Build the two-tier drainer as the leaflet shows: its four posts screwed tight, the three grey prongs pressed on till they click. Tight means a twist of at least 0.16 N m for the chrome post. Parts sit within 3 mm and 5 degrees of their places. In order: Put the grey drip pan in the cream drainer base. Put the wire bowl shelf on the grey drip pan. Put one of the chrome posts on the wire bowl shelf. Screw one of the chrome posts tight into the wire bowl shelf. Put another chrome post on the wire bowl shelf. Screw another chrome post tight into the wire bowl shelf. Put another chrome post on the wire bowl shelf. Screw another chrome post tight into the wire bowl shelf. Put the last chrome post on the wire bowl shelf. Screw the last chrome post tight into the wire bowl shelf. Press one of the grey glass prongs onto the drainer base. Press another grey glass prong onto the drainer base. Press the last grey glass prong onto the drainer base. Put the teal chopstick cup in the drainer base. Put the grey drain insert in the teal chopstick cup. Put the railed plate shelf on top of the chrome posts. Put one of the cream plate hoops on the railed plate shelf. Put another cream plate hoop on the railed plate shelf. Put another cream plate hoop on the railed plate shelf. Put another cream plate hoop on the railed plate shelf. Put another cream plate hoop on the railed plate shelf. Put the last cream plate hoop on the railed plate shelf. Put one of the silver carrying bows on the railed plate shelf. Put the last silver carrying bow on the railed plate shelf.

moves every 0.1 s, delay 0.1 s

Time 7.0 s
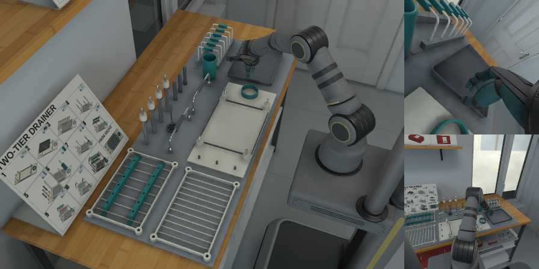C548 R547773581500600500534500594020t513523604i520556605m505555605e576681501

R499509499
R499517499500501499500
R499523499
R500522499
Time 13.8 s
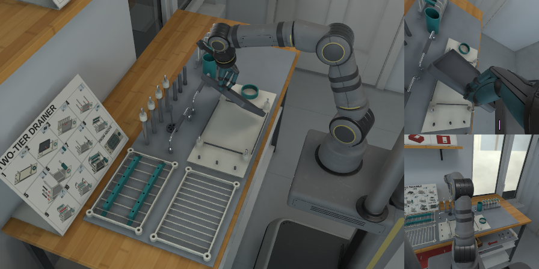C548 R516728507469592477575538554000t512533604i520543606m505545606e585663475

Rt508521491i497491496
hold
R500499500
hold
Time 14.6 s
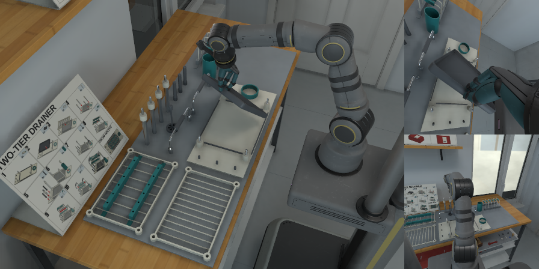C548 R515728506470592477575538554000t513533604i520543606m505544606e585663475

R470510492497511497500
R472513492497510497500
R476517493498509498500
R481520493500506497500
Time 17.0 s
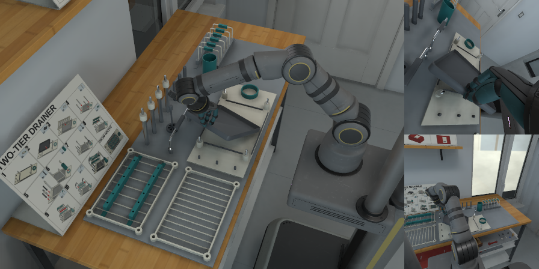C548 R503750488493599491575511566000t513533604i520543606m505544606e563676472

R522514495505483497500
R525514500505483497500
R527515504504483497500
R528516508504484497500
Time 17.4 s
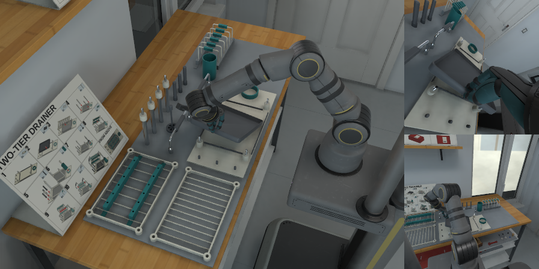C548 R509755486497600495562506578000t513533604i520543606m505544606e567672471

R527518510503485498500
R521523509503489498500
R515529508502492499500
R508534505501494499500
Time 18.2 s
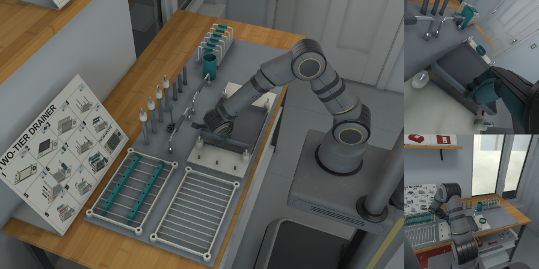C548 R519771490501600499544500590000t513533604i520542606m505544605e568672471

R501518500500498501500t504516494i498494498m500493496
R501512500t501506498i499498499m500498499
Rt500500499i500501500m500501500
R500502500500500500500t500499499i500502500m500502500
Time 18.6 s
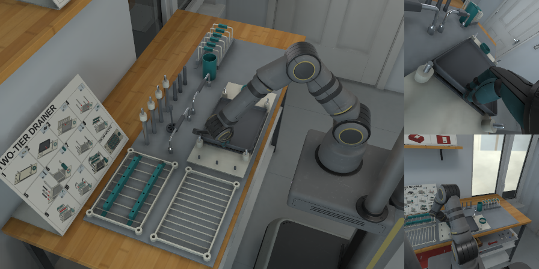C548 R519777490500600499542501591000t513531605i521542606m505544605e565674471

Rt500499500i500503501m500502500
Rt500499500i500505501m500503500
Rt500495500i500508500m499506500
Rt500494500i500512499m500507500
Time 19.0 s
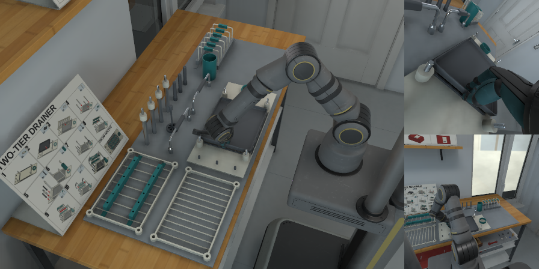C548 R519778490500600499542501591004t513529604i520544606m505547605e565674471

Rt500496500i500511499
Rt500499500i500506499
Ri500501500
hold
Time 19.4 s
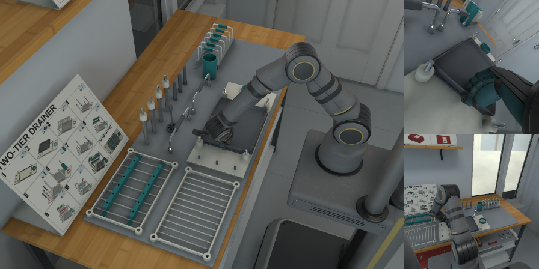C548 R519778490500600499542501591017t513525604i520555605m505553605e565674471

Ri500499500
Ri500499500
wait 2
R500490501
R500480501
R500470501
R501465501
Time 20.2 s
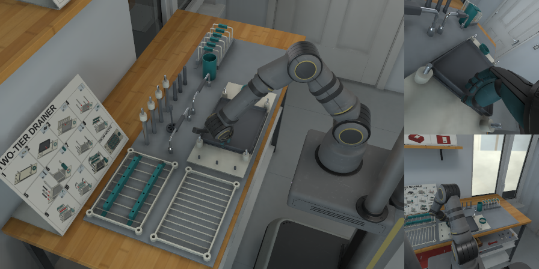C548 R519775490500600499542501591016t513525604i520553605m505553605e566673471

R501466501
R500470501
R500479500
hold
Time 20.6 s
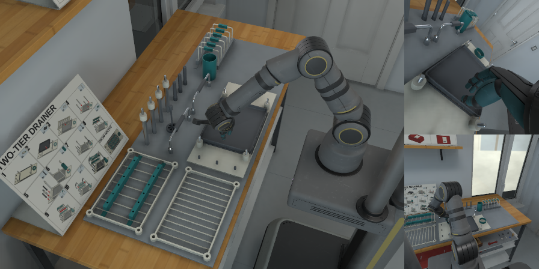C548 R519766490500600499542501591016t513525604i520553605m505553605e571669470

hold
hold
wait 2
Rt500499501i500502501
Rt499492502i499510502m500495497
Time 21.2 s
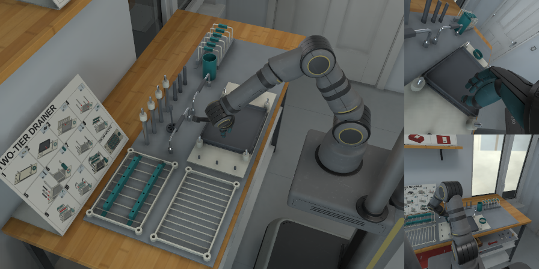C548 R519763490500600499542501591016t513525604i520554605m505553605e572668469

Rt499479502i497523502m499485480
Rt500471499i494529498m500485468
Rt501473497i495524496m500492467
Ri496514496m501497480
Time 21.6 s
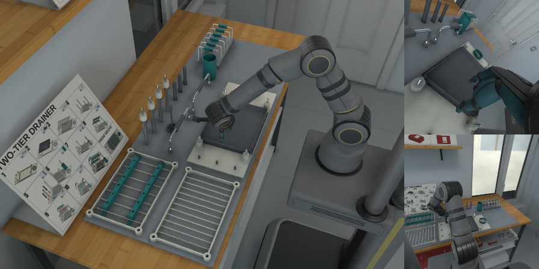C548 R519763490500600499542501591044t512502606i516580607m504537579e572668469

Rt500492498
Rm500500495
Ri499500500
Rt500501500i499496501
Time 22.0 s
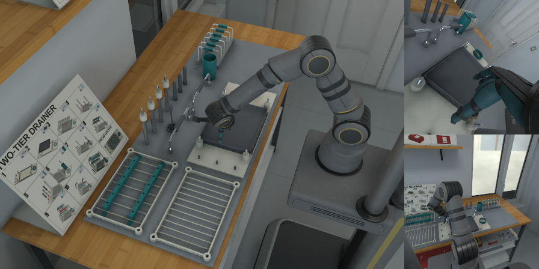C548 R519763490500600499542501591060t513490603i513589604m505536564e572668469

R496500491t500506501i500489497
R491502476500499500500t500509499i500484491
R484504458t500512494i500486487e485510493
R479505444500498500500t500513488i500490490
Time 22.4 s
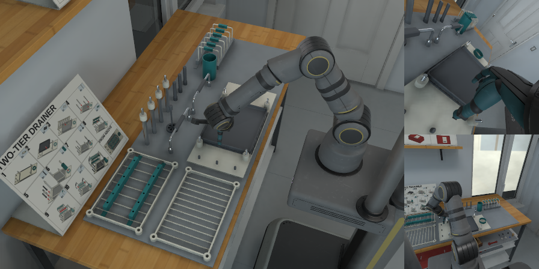C548 R518763488500600499542501591048t513496604i513576601m505537563e572668469

R476506436500498500500t500510488i501491495
R474506431500498500500t500510492i500497499
R474507429500498500500t500507497i500498500
R474507429500498500500t499501500i500496499m500500499
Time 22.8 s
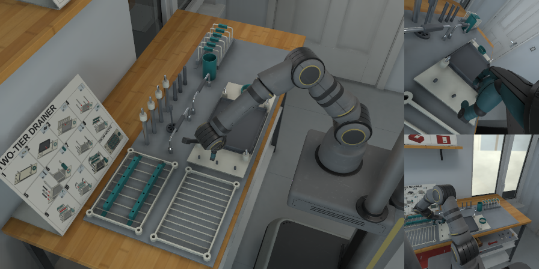C548 R510765467500600500540500592026t513512591i513565591m505537563e565673464

R474507429499498500500t500502499i500498500
R474506429499498500500t500503498i500497499
R475507433500498500500t500500499i500500501
R478508438500498501500t500499500i500499500e480540467
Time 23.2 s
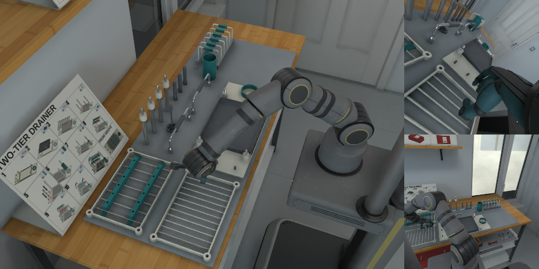C548 R502767446501600500538500592021t513515590i514562591m505537562e557682455

R482513450500498501500t501504500i501495499m500500499
R487517464t501502500i500501500m500500501
R492520479
R496521489
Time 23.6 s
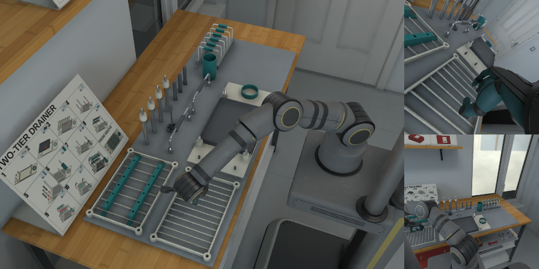C548 R497771430500600500537500593019t514517590i514560591m505537562e551694446

R498517495
hold
hold
hold
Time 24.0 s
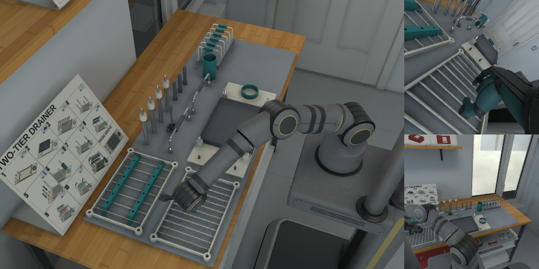C548 R496776428500600500537500593021t514516590i514563591m505537563e550699443

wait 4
R501499502
hold
hold
hold
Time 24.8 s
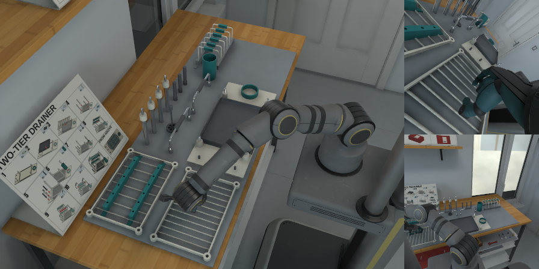C548 R496776428500600500536500593021t514516590i514563591m505537563e550699443

R500507501
R500514501
R501519501
R501519501
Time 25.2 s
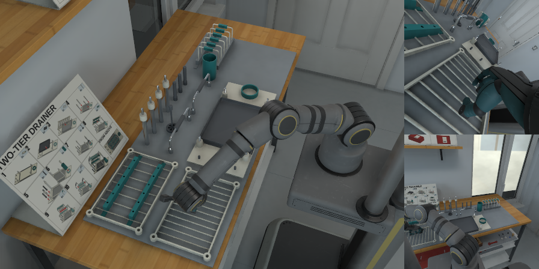C548 R496778428500600500537500593021t514516590i514563591m505537563e549700443

R501518501
R500516501
hold
R500506501
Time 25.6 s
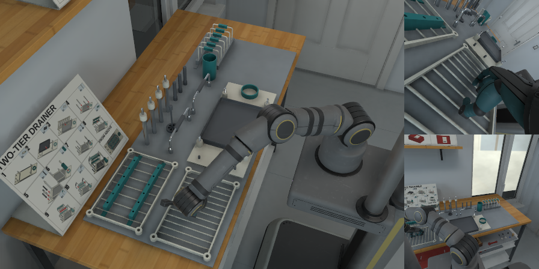C548 R496783429500600500537500593021t514516590i514563591m505537563e548703443

hold
hold
hold
hold
hold
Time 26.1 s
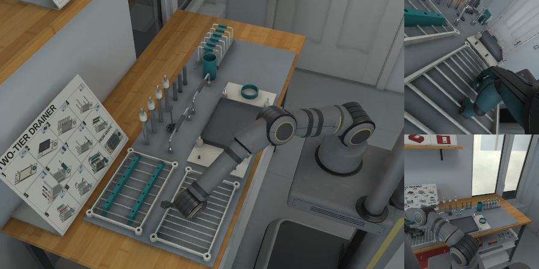C548 R496785429500600500537500593021t514516590i514563591m505537563e548704442

R501500501
hold
Rt500502500i500497500
R500500501t500504500i500495500
Rt500504500
Rt500503500i500495500
Rt500502500i500495500
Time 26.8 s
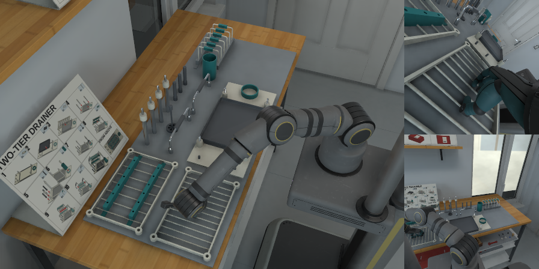C548 R496785429500600500537500593015t514520590i514558591m505537563e548704442

Rt500502500i500495500
Rt501503500i501495500
Rt500500499i500498499
R500501500t500504498i501495497m500500498
Rt501507497i502492495m500500497
Rt501508497i502491495
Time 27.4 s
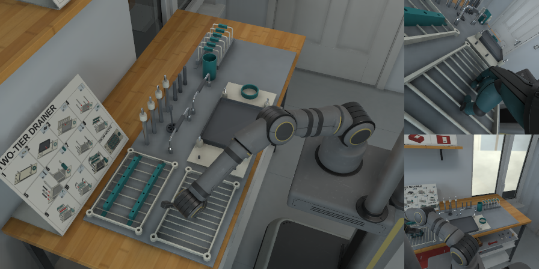C548 R496785429500600500537500593013t514521590i514555592m505537562e548704442

Rt501509497i502489495m500500497
hold
Rm500500497
R500501501500499499500
hold
Rm500500498
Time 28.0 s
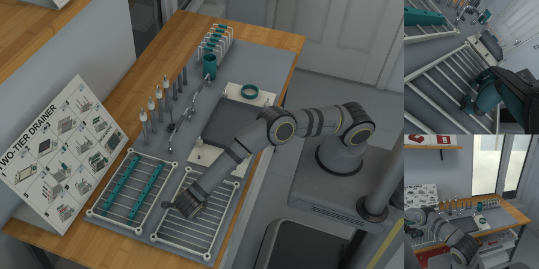C548 R496785428500600500536500593012t515522590i515556592m505537557e548704442

R500501501500500500500
Rt500508497m500500498
Rm500500498
hold
R500499501
R500497501501500503500m500501499
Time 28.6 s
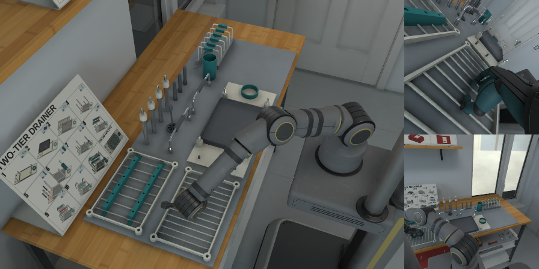C548 R496785428500600500536500593012t515522590i515556592m505537554e548704442

R500495501502500505500
R501492501503500508500
R501489501503500508500
R501488501503500509500
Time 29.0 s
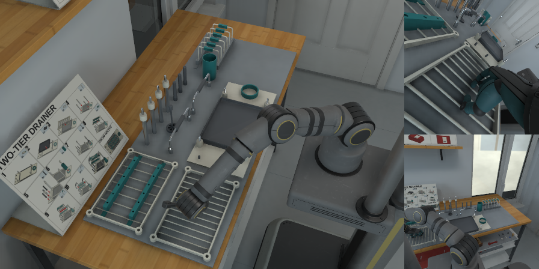C548 R496784428495600502536500593012t515522591i515555592m505538553e549702442

R501488501504500509500
R501487501504500509500
R501486500503500508500t500505499i500496500
R501481500502500506500t500496503i499503505m500499510
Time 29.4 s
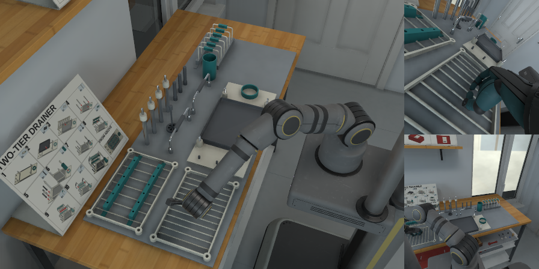C548 R496780429486599505536500593000t515529588i517545587m505538553e551697441

R501483501t500498503i499500505
Rt500500502i500498503
Rt500504501i500495500
R500498501t500505500
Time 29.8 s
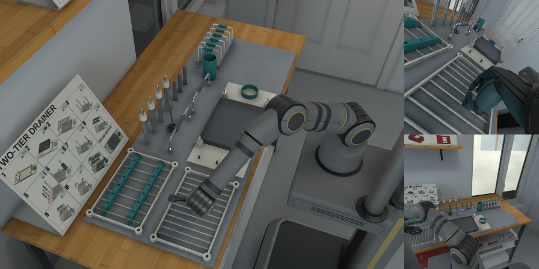C548 R496776429482598507536500593000t515529591i516545592m505537562e553693441

Rt500505500
R500498501499500499500t500498500i499507500
R500492501498500495500t500492500i499512500
R499487501496500490500t499486500i498515499
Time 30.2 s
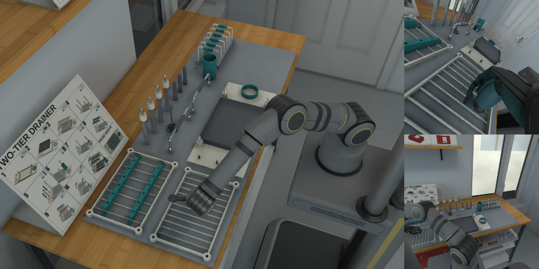C548 R496776429482598506536500593000t515531591i516546592m505537563e553693441

R499484501495500487500t499487500i498514500
R499487501495500486500t499491500
R499496501496500489500
R499505501497500492500
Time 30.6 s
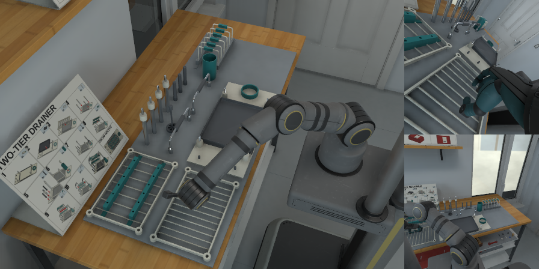C548 R496772428494600502536500593020t514517591i514562592m505537563e552694443

R500512501
R500515501
hold
hold
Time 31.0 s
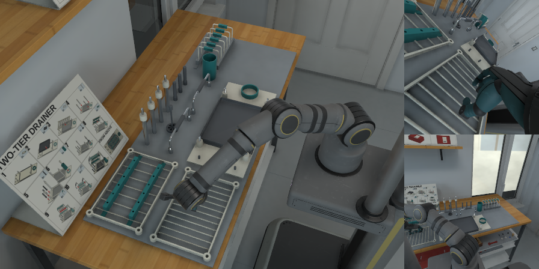C548 R496775428500600500536500593021t513516591i514563592m505537563e550698443

hold
hold
R499508500
R499515500500500499500
R499520500
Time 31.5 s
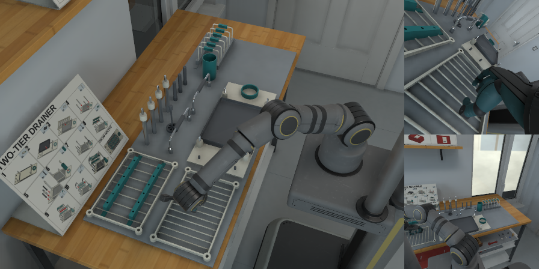C548 R496776428500600500536500593021t513516591i514563592m505537563e550699442

R499519500
R500517500
R500515500
hold
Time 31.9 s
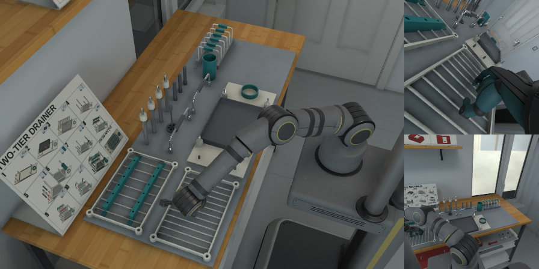C548 R496782428501600500536500593021t513516591i514563592m505537563e549703441

R500506501
R500502501
hold
hold
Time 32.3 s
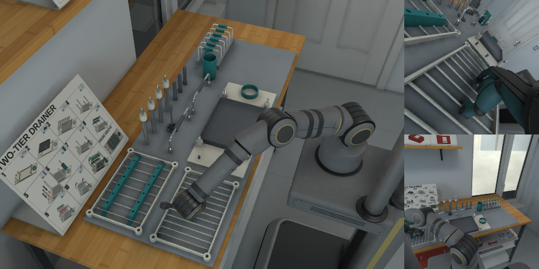C548 R496785428501600500536500593021t513516591i513563592m505537563e548705441

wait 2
R500500501
R500501501
hold
R501501501t501505500i501495500
hold
Ri501495500
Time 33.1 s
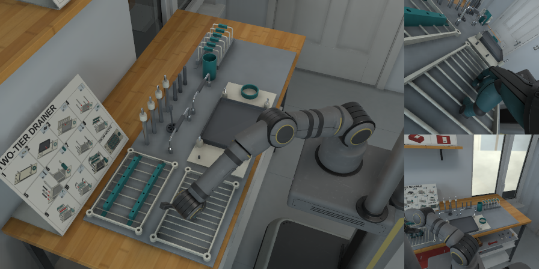C548 R496785428500600500536500593020t514517591i514562592m505537563e548705441

R500501501i500495500
Rt500502500i500495500
Ri500500499
Rt500503500
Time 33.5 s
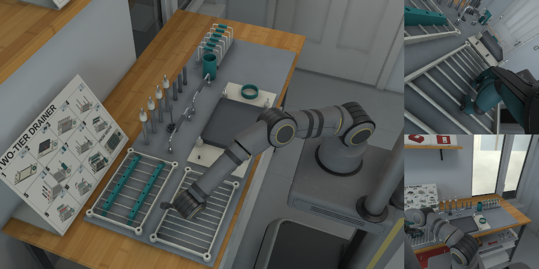C548 R496785428500600500536500593012t514522591i514556592m505537563e548705441

Rt500499499i500498499
Rt500502499i501494499m500500499
Rm500500497
R500500500t500503499i501494498
Ri501494498m500500497
